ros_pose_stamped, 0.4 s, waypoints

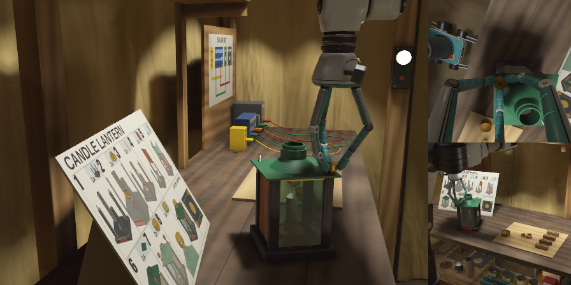R 467 114 185, 0 0 -100, 99 -15 0, 18, tips 0 -14 199, 15 8 199, -14 8 198. Camera 513 933 402, 21 -95 -22, -98 -21 0
pose: {position: {x: 0.4672, y: 0.1138, z: 0.1847}, orientation: {x: 0.759, y: 0.651, z: 0.000, w: 0.000}}
gripper: {position: 0.0184}
thumb: {thumb_x: 0.0000, thumb_y: -0.0136, thumb_z: 0.1986}
index: {index_x: 0.0152, index_y: 0.0085, index_z: 0.1988}
middle: {middle_x: -0.0135, middle_y: 0.0081, middle_z: 0.1984}

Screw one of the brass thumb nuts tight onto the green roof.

pose: {position: {x: 0.4676, y: 0.1162, z: 0.1838}, orientation: {x: 0.972, y: 0.236, z: -0.001, w: -0.001}}
gripper: {position: 0.0043}
thumb: {thumb_x: 0.0000, thumb_y: -0.0095, thumb_z: 0.1977}
index: {index_x: 0.0088, index_y: 0.0059, index_z: 0.1968}
middle: {middle_x: -0.0079, middle_y: 0.0049, middle_z: 0.1964}
